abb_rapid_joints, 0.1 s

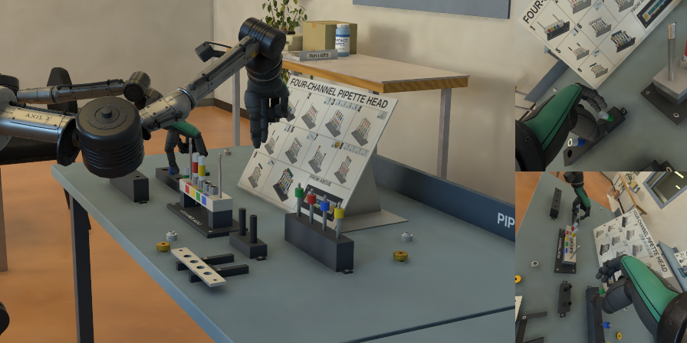R joints 83 41 -49 72 90 -85 -35, 612 -210 220, 1 1 -100, 49 87 1, 33, tips 15 23 124, 24 71 125, 6 71 125, -10 40 66, -22 39 60. L joints 66 48 -58 90 52 -63 29, 627 223 63, 1 0 -100, -99 17 -1, 28, tips 15 -25 124, 24 -68 126, 6 -68 125, -9 -41 66, -22 -39 59. Torso joints 230. Base. Camera -50 -1624 548, 41 88 -24, 91 -42 0
T_ROB_R: MoveAbsJ [83.1,41.1,-48.7,72.1,90.2,-84.7,-34.8], vmax, fine, tool0;
T_ROB_R: g_MoveTo 32.8;
T_ROB_R: Set_thumb [15.1,23.1,124.1];
T_ROB_R: Set_index [23.6,71.0,125.4];
T_ROB_R: Set_middle [6.0,70.8,125.3];
T_ROB_R: Set_ring [-9.9,40.3,66.2];
T_ROB_R: Set_little [-21.5,39.2,60.0];
T_ROB_L: MoveAbsJ [66.5,47.9,-58.0,90.1,52.4,-63.4,28.6], vmax, fine, tool0;
T_ROB_L: g_MoveTo 28.1;
T_ROB_L: Set_thumb [15.0,-25.0,124.4];
T_ROB_L: Set_index [24.2,-68.0,125.7];
T_ROB_L: Set_middle [6.0,-68.2,125.4];
T_ROB_L: Set_ring [-9.5,-40.6,65.7];
T_ROB_L: Set_little [-21.6,-39.5,59.2];
Set_torso [229.7];
Set_base [0.0,0.0,0.0];

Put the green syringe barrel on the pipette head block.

T_ROB_R: g_MoveTo 33.1;
T_ROB_R: Set_thumb [14.4,22.9,124.1];
T_ROB_R: Set_index [23.8,70.3,125.6];
T_ROB_R: Set_middle [6.0,71.0,125.4];
T_ROB_R: Set_ring [-10.7,40.4,66.2];
T_ROB_R: Set_little [-20.6,38.6,59.4];
T_ROB_L: g_MoveTo 21.0;
T_ROB_L: Set_thumb [15.0,-30.0,124.4];
T_ROB_L: Set_index [24.2,-62.0,125.7];
T_ROB_L: Set_middle [6.0,-63.2,125.4];
T_ROB_L: Set_ring [-9.5,-40.6,65.8];
T_ROB_L: Set_little [-21.4,-39.5,59.3];
Set_base [0.1,0.0,0.0];
